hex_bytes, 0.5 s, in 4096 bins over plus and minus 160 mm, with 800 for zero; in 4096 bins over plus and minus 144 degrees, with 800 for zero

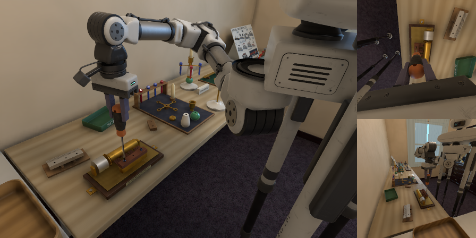R -152 313 504, 1 100 1, -92 0 40, 31. Base. Camera 1348, 2 54 84, 100 -5 0

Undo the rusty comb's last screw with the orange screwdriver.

7FF7FF7F27E97F8486FCC800800800
